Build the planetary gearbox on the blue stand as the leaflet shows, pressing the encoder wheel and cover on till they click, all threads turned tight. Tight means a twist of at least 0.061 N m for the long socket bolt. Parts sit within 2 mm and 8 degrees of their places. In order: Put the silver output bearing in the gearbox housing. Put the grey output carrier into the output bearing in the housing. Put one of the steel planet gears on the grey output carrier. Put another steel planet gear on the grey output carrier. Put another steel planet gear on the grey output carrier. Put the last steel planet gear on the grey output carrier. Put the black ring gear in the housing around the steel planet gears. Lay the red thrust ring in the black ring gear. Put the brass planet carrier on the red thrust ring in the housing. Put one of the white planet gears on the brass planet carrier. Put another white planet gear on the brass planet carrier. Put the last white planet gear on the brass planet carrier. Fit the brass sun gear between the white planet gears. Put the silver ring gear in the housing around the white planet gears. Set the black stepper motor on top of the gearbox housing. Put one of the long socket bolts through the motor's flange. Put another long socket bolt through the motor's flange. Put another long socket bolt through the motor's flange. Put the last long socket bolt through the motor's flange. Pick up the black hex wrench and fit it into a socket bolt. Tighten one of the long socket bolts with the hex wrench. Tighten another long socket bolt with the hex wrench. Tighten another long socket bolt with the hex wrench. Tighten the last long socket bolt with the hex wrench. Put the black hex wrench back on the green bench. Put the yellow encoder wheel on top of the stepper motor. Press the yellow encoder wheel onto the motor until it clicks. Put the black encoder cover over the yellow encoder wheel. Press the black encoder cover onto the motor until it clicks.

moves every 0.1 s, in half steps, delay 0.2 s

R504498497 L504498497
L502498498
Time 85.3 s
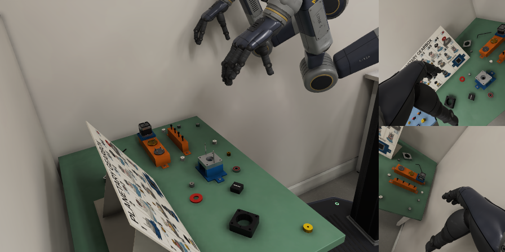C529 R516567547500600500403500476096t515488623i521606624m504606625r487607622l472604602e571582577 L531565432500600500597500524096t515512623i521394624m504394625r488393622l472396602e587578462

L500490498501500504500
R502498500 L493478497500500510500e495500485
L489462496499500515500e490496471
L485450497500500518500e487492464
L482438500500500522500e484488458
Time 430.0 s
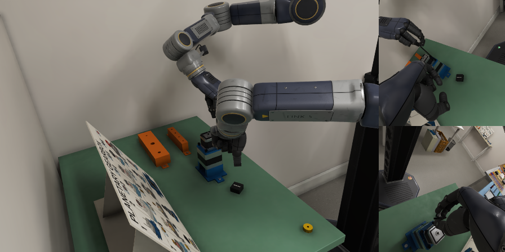C529 R513604456500600501580501440011t515534625i524559626m507560625r491540566l479539559e522545534 L519610404500600500503500400006t517468606i518437608m507457574r490460566l479461559e589556353

R521498482498598500500e534458546
R517498480498584500500e516428521
R511498484498568500500e504416499
R507498486498556502500m499499500e494422479
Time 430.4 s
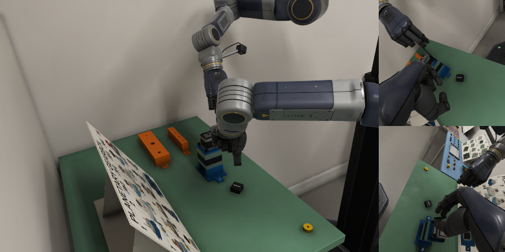C529 R518604453500600501515501401010t515534624i524559626m507560625r491540566l479539559e532540550 L519609404500600500503500400006t517468606i518437608m507457574r490460566l479461559e589556353

R509500486500552500500e490456480
R509500486500550500500t501501500e487496484
R505500485500556500500m500499499
R499498484498562500500
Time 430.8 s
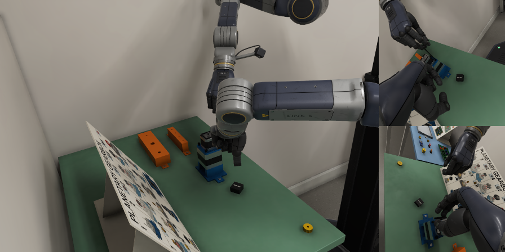C529 R520604450500600501472501404010t515534624i524559626m506560626r491540566l479539559e531524548 L519610404500600500503500400006t517468606i518437608m507457574r490460566l479461559e589556353

R498498482498564502500
R496496480500570502500e461552447
R491498477500590500500e449552408
R485500476500610500500e444546370
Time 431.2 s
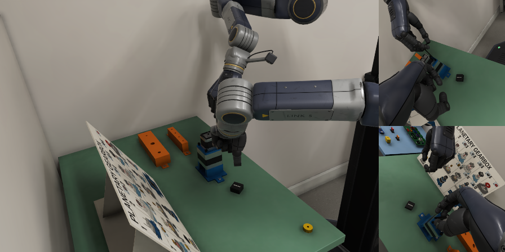C529 R519604446500600500433500426010t515534624i524559626m506559625r491540566l479539559e527533544 L519610404500600500503500400006t517468606i518437608m507457574r490460566l479461559e589556353

R477498478500618502500m501499500e453540354
R476498482502614502500e471538363
R482500491504598499500e485518391
R487498498504568501500e492494428
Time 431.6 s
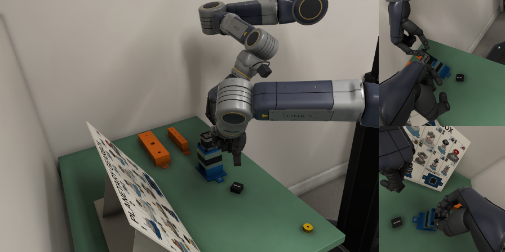C529 R515603441500600499400500496010t515534624i524559626m507559625r491540566l479539559e517543520 L519609404500600500503500400006t517468606i518437608m507457574r490460566l479461559e589556353

R494494501502508502500e497476484
R500492502500452500500
R505486503500412500500m499500500e509464586
R507480503500392500500e520456614
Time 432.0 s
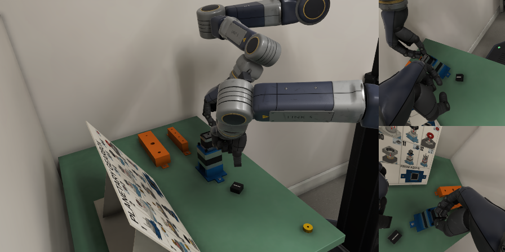C529 R512603440500600500403500525009t515534624i524559626m507559625r491540566l479539559e515543506 L519610403500600500503500400006t517468606i518437608m507457574r490460566l479461559e589556353

R507484503500388500500t499500500e533462618
R507492503500392500500e540470610
R505496503500406500500
R504496501498420500500
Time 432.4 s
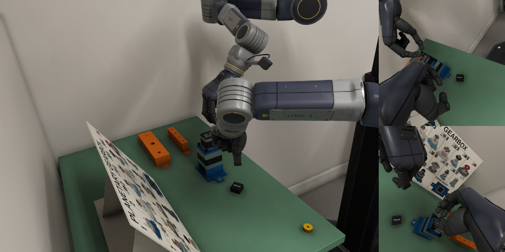C529 R513600441500600501414500450009t515535624i524559626m506559625r491540566l479539559e519535527 L519610404500600500503500400006t517468606i518437608m507457574r490460566l479461559e589556353

R502498502498428498500
R502498502498432498500
R500498502498436500500
R500498502498438500500
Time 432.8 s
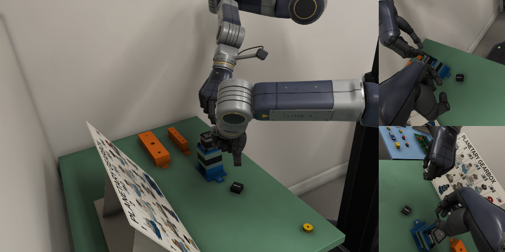C529 R514600441500600501457501410009t515535624i524559626m506559625r491540566l479539559e525530540 L519610404500600500503500400006t517468606i518437608m507457574r490460566l479461559e589556353

R502498502500438500500e496540501 Le498500500
R502498502500430500500
R502498502500418500500e482562469
R503498504500408500500
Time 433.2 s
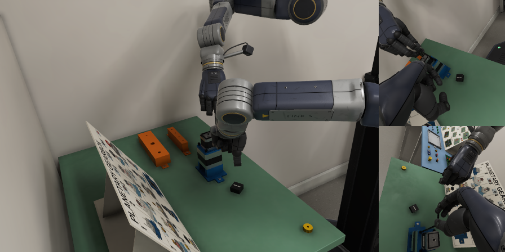C529 R513600442499600501503501400009t515535624i524559626m506559625r491540566l479539559e526534543 L519610404500600500503500400006t517468606i518437608m507457574r490460566l479461559e589556353

R501500504500396500500e465530425
R500500502500388500500
R500498500500384500500e462502387
R500500502502386500500
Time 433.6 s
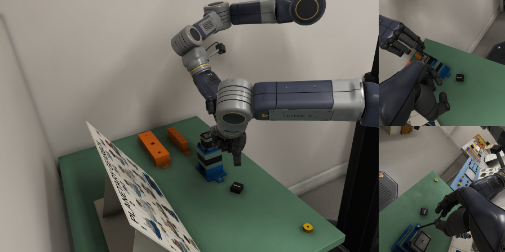C529 R513600443500600500568500427009t515535624i524559626m506559625r491540566l479539559e521544533 L519609404500600500503500400006t517468606i518437608m507457574r490460566l479461559e589556353

R498498500502402502500e480486398
R500498500502426502500
R500498502502460502500
hold
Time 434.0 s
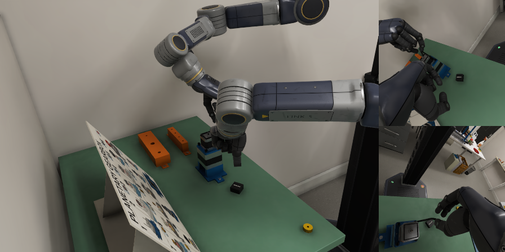C529 R513600443501600499600499495009t515535624i524559626m506559625r491540566l479539559e515544512 L519610403500600500503500400006t517468606i518437608m507457574r490460566l479461559e589556353

hold
hold
hold
R502500500
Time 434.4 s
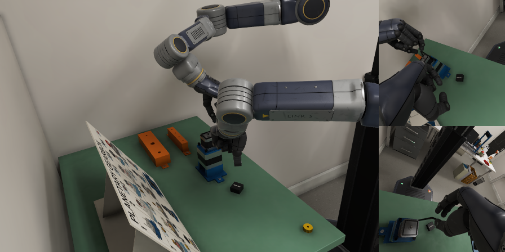C529 R513600443500600500600500506009t515535624i524559626m506559625r491540566l479539559e515543507 L519609404500600500503500400006t517468606i518437608m507457574r490460566l479461559e589556353

R502504500500498502500
R502510500500494502500
R502516502
R502518502500504500500
R504510501498530500500e503510526
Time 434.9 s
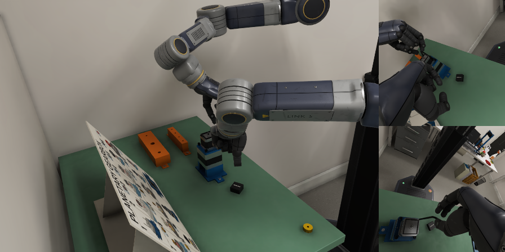C529 R512601443499600500600500508009t515535624i524559626m506559625r491540566l479539559e515543506 L519610404500600500503500400006t517468606i518437608m507457574r490460566l479461559e589556353

R504502501498558500500e507510554
R500498502500588500500e514510581
R494500501500608500500e521508594
R486498503498616500500
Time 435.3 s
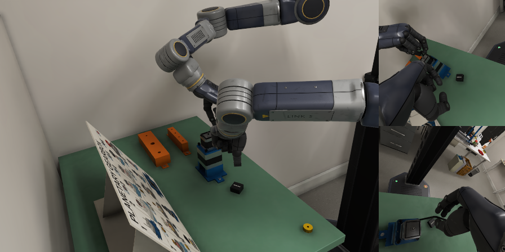C529 R512604443499600500599501486009t515535624i524559626m506559625r491540566l479539559e515545512 L519610403500600500503500400006t517468606i518437608m507457574r490460566l479461559e589556353

R483498505498618500500t501500500e538500601
R482496510498612500500e537480584
R484498511498606500500e534460571
R490498510498590500500m501500500e526434548
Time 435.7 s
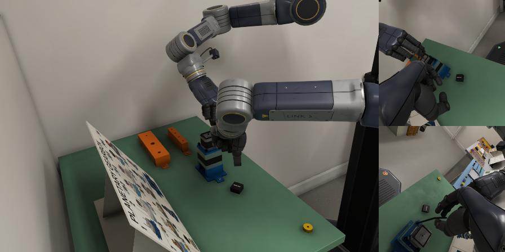C529 R510604443500600501555501417010t514534624i524559626m506559625r491540566l479539559e522546533 L519609404500600500503500400006t517468606i518437608m507457574r490460566l479461559e589556353

R496498511498572502500e514426522
R496498511500562502500e510422508
R498500511500558500500e505438495
R500498512500558500500e504478501
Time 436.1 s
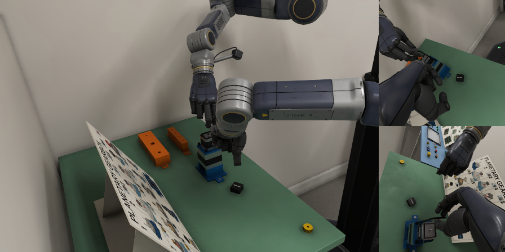C529 R507604446500600501491501400010t515534624i524559626m507560625r491540566l479539559e527533544 L519609404500600500503500400006t517468606i518437608m507457574r490460566l479461559e589556353

R504498511498560500500e504532511
R502500512498562500500m499499500e500568512
R500498512500564500500e494570499
R503498514500574500500e484552479 Le500502502
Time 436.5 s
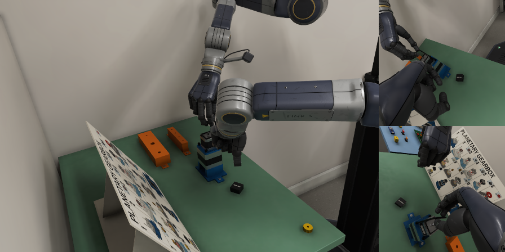C529 R506604448500600501450500414010t515534624i524559626m507560625r491540566l479539559e529529545 L519610403500600500503500400006t517468606i518437608m507457574r490460566l479461559e589556353

R507500515500588502500m500499499e471540457
R511498514500600502500t500500501e459536425
R515500515502612500500e452540399
R519500513502608500500e456534392
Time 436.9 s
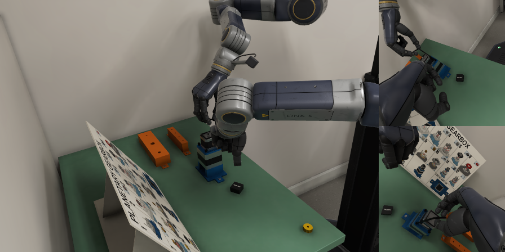C529 R507604451500600500411500453010t515534624i524559626m506559626r491540566l479539559e526541542 L519609404500600500503500400006t517468606i518437608m507457574r490460566l479461559e589556353

R520500508502590500500t500501500e467506403
R517498505504550499500t500502499e477462435
R511494504504490501500e495450493
R507490503502438500500e516466558
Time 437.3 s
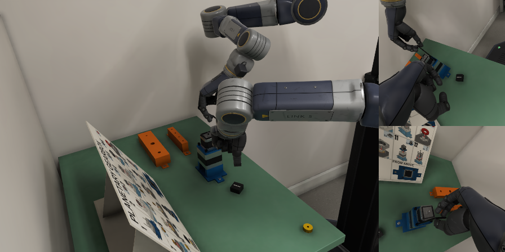C529 R510604454500600498404500527010t515533625i524559626m506559625r491540566l479539559e518546523 L519610403500600500503500400006t517468606i518437608m507457574r490460566l479461559e589556353

R507484503502406498500m500500501e535468603
R505480503500392500500t500499500e554460618
R507486503500394500500e560460610
R507494503500400500500e560460586
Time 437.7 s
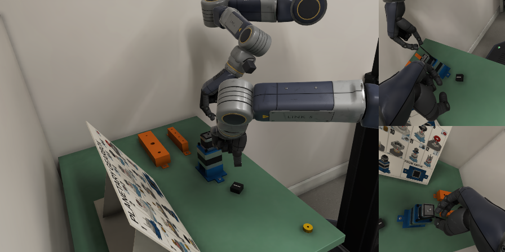C529 R511602454500600500400500493008t515535624i524559626m506559625r491540566l479539559e520537532 L519609403500600500503500400006t517468606i518437608m507457574r490460566l479461559e589556353

R504496501500416500500
R502496502498432500500
R502496500498440500500
R502498502498442500500
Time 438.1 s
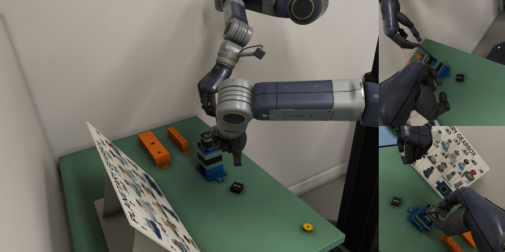C529 R512600455500600501430501429010t515534624i524559626m506559626r491540566l479539559e532528549 L519610404500600500503500400006t517468606i518437608m507457574r490460566l479461559e589556353

R500498502498444500500e504496501
R500498502500444500500
R502498502500442500500
R504498501498440500500
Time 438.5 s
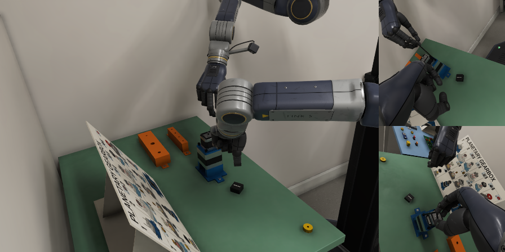C529 R512600455500600501467500406010t515534624i524559626m506559626r491540566l479539559e535523552 L519609404500600500503500400006t517468606i518437608m507457574r490460566l479461559e589556353

R502498502500426500500e478570482
R501500504502408500500e463558456
R500500502500394500500e450540434
R500500502500386500500
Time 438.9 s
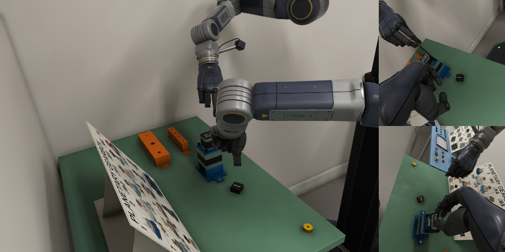C529 R512600456499600500514500401010t515534624i524559626m506559626r491540566l479539559e533537552 L519610404500600500503500400006t517468606i518437608m507457574r490460566l479461559e589556353

R500500502502382500500e441510397
R500498502502382502500e445490388
R500498500502394502500
R500498500502414502500e471486414
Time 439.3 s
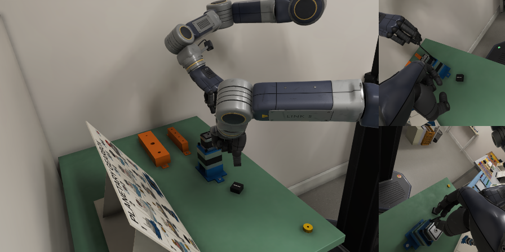C529 R512600456500600499582499443010t515534624i524559626m506559626r491540566l479539559e523543536 L519610404500600500503500400006t517468606i518437608m507457574r490460566l479461559e589556353

R500498502502444502500
R500498502502476502500
hold
hold
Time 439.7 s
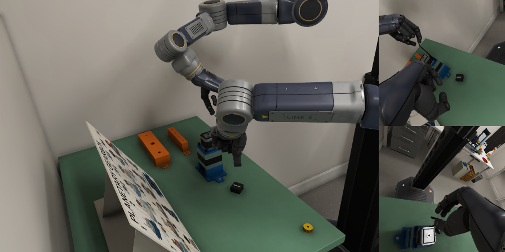C529 R511600456500600500600500503010t515534624i524559626m506559626r491540566l479539559e517541520 L519610403500600500503500400006t517468606i518437608m507457574r490460566l479461559e589557353

hold
Re499512494
Re499524494
Re502532498
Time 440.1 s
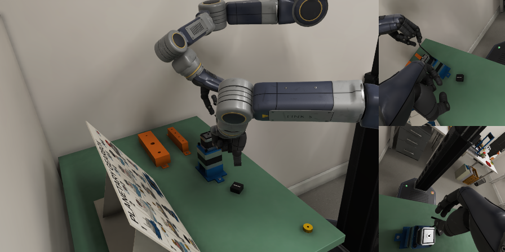C529 R511600457500600500600500505010t515534624i524559626m506559626r491540566l479539559e516541519 L519609404500600500503500400006t517468606i518437608m507457574r490460566l479461559e589557353

R502500502500496500500e501528494
R502506502500492500500e500516492
R502514502500492500500
R502518500500494502500
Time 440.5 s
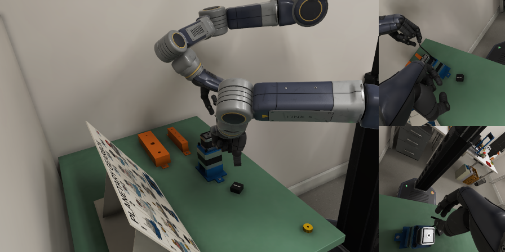C529 R511600457500600500600500506010t515534624i524559626m506559626r491540566l479539559e517546519 L519609404500600500503500400006t517468606i518437608m507457574r490460566l479461559e589557353

R502514500500510502500
R502506500500542500500
R506502501500572500500e520518559
R515500501498598500500e533518587
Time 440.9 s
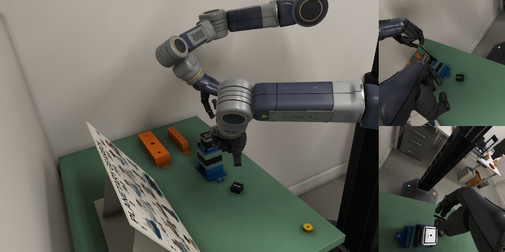C529 R511603456499600500600501507010t515534624i524559626m506559626r491540566l479539559e517548519 L519610403500600500503500400006t517468606i518437608m507457574r490460566l479461559e589557353

R522498498498612500500e546518601
R527498493498618500500m500500499e557516601
R528498488500614500500e559510590
R525498483498604500500e548496566
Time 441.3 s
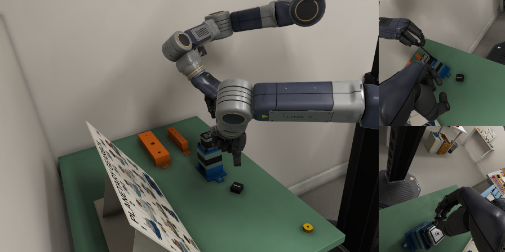C529 R513604456499600500582501443010t515534624i524559626m506559626r491540566l479539559e524552536 L519610404500600500503500400006t517468606i518437608m507457574r490460566l479461559e589557353

R520498480498594500500e534480548
R515498481498584500500t500501500e520474529
R511498482498574500500e509484513
R511498482498570500500e498492498
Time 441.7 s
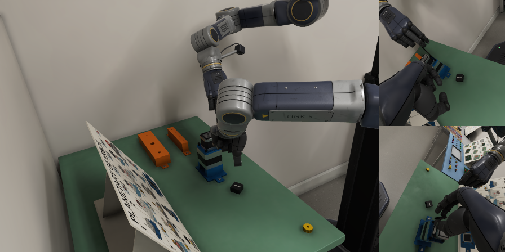C529 R518604453500600501517501402010t515534624i524559626m506560625r491540566l479539559e534551551 L519609404500600500503500400006t517468606i518437608m507457574r490460566l479461559e589557353

R509500482500570500500e487504484
R504500481500572500500e475516468
R500498480500574502500e466528452
R496498478500580502500
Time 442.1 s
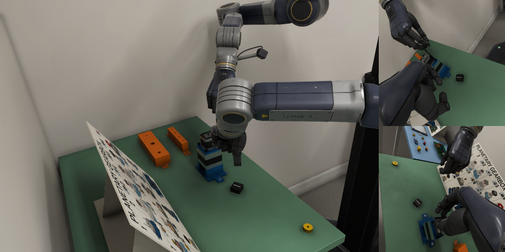C529 R519604449500600501464501407010t515534625i524559626m506560625r491540566l479539559e534549552 L519609404500600500503500400006t517468606i518437608m507457574r490460566l479461559e588557353

R489498476500594502500m500499500
R485498474500608502500e444542368
R479500478500616500500e455534352
R478500484500616500500e462500361
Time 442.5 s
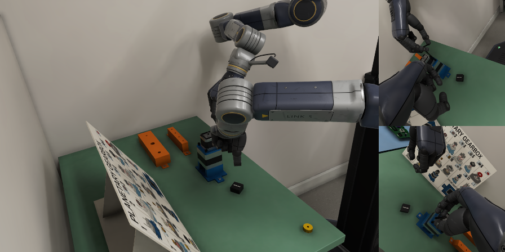C529 R518604445500600500417500444010t515534625i524559626m506560625r491540566l479539559e525557537 L519609404500600500503500400006t517468606i518437608m507457574r490460566l479461559e588557353

R482500491502598502500t501501499e470464388
R485496497502568502500e477442427
R492492500502510502500e484428483
R500490502502452500500e494436540
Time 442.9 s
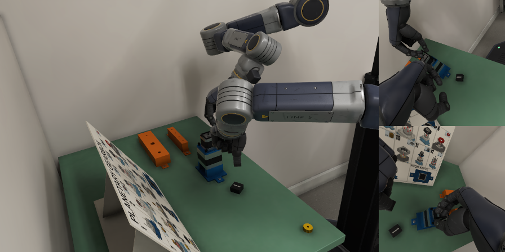C529 R513604441500600499402500521010t515534624i524559626m506559625r491540566l479539559e517557510 L519610403500600500503500400006t517468606i518437608m507457574r490460566l479461559e588557353

R505486503502412498500e507464588
R507482503500392500500t500499501e522476620
R507484503500388500500e534478622
R507490503500392500500e541476614
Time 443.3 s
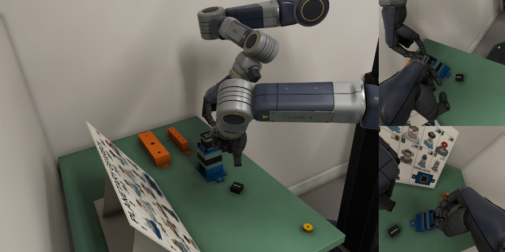C529 R512602440500600500400500498009t516535624i524559626m506559625r491540566l479539559e516545516 L519610403500600500503500400006t517468606i518437608m507457574r490460566l479461559e589557353

R505494503498408500500e537474584
R504496501498424500500e528448550
R502498502500432498500e518416521
R502498502498434498500e514428509
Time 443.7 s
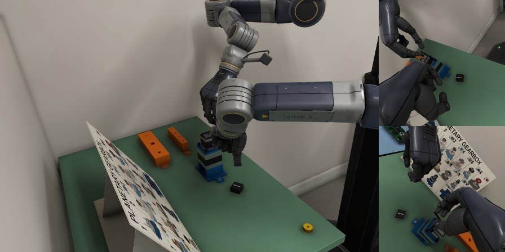C529 R513600441500600501430501429010t515534625i524559626m506559625r491540566l479539559e523540538 L519610404500600500503500400006t517468606i518437608m507457574r490460566l479461559e589557353

R498496502498438500500
R498496502498440500500
R502496502498440500500
R503498504498434500500e491564496 Le496500503
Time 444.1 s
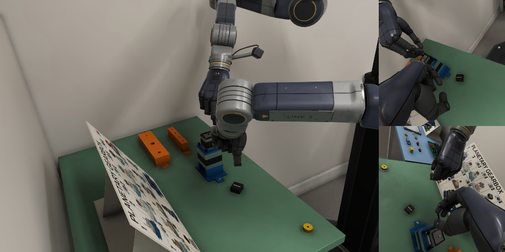C529 R514600442500600501472501404010t515534625i524559626m506559625r491540566l479539559e526527541 L519609403500600500503500400006t517468606i518437608m507457574r490460566l479461559e589557353

R501500504500422500500
R502500502500412500500e475556454
R502500502500400500500
R500498502500390500500e459520406
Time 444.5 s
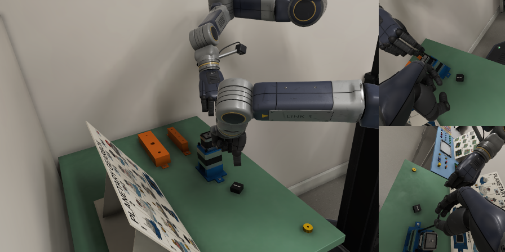C529 R513600442499600500522500402010t515534625i524559626m506559625r491540566l479539559e525540541 L519609404500600500503500400006t517468606i518437608m507457574r490460566l479461559e589557353

R500500502502384500500
R498498500502382502500e466490380
R498498500500398502500
R500498500500418502500
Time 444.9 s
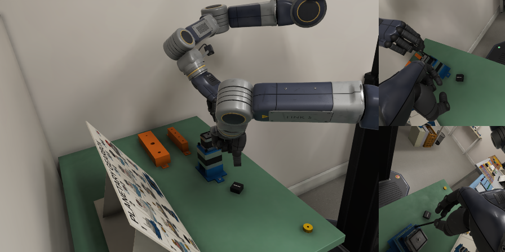C529 R513600443500600500585500448010t515534625i524559626m506559625r491540566l479539559e518546524 L519610404500600500503500400006t517468606i518437608m507457574r490460566l479461559e589557353

R500498502502450502500
hold
hold
hold
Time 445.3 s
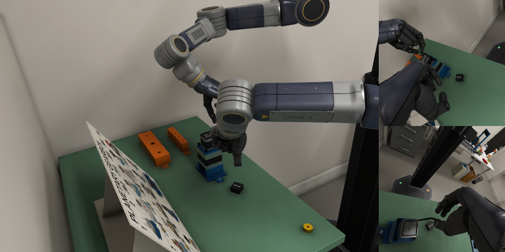C529 R513600443500600500600500506010t515534625i524559626m506559625r491540566l479539559e515544507 L519610403500600500503500400006t517468606i518437608m507457574r490460566l479461559e589557353

R500506502500496500500
R500512500500492500500e499500486
R502516500e500502490
R502516500500502502500e499502494
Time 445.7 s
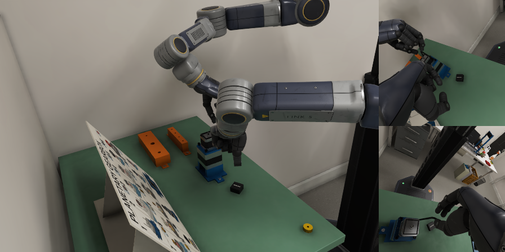C529 R512600443500600500600500508010t515534625i524559626m506559625r491540566l479539559e515544506 L519609404500600500503500400006t517468606i518437608m507457574r490460566l479461559e589557353

R504510501500528502500
R506502501500560500500
R502500502498590500500e514518583
R494498501498608500500e521508596
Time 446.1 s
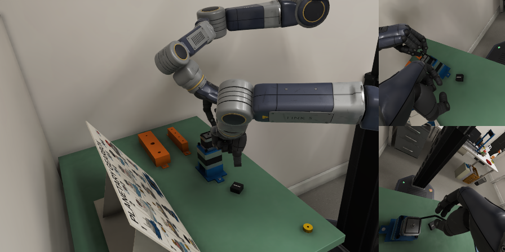C529 R512604443499600501600501502010t515534625i524559626m506559625r491540566l479539559e515545507 L519610403500600500503500400006t517468606i518437608m507457574r490460566l479461559e589558353

R486498503498616500500
R483500505498618500500e535498597
R481498508498614500500m500501500e538478588
R484498511498610500500e537462574
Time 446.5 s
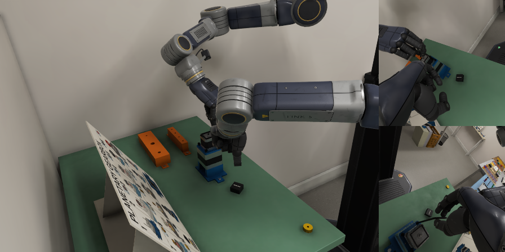C529 R511604443499600501574501433010t515534625i524559626m506559625r491540566l479539559e519547527 L519610404500600500503500400006t517468606i518437608m507457574r490460566l479461559e589557353

R490498512498592500500t500501499e528438550 Le494498503
R494496511498572502500e517424525
R496498511500562502500m500499500e509426502
R498498511500560500500t499501500e505438495
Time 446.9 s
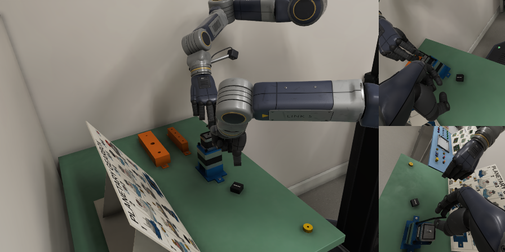C529 R507604445500600500504500400011t515534625i524559626m506560626r491540566l479539559e527538543 L519609404500600500503500400006t517468606i518437608m507457574r490460566l479461559e589557353

R500500512500558500500e504474501
R504500511500558500500m500499499e502526508
R502500512498560500500e500560510
R500498512498562500500m499499499e496562501
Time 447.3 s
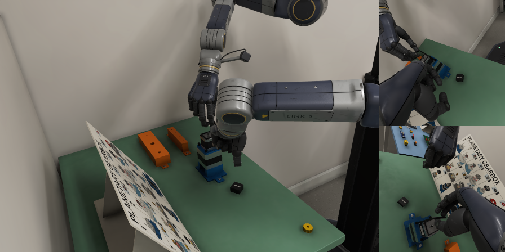C529 R506604448500600501460501408010t514534624i524559626m507560626r491540566l479539559e529526544 L519610403500600500503500400006t517468606i518437608m507457574r490460566l479461559e589556353

R503498514500574500500t501501500e484552483
R507498515500588502500m500499500e471538455 Le496500503
R511498514500600502500e457528429
R515500515502610500500t501500500e451534397
